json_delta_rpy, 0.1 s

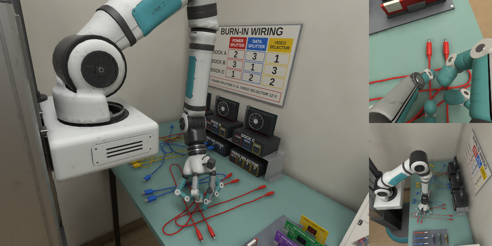R 315 -114 853, -17 -54 -82, -36 81 -46, 21, tips 0 1 146, 25 -8 110, 16 22 108, -16 22 108, -25 -8 110. Base. Camera -40 -470 1305, 55 75 -36, 82 -58 6

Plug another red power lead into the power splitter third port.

{"arm": {"index": {"index_x": -3.3, "index_y": 1.2, "index_z": 0.5}}}
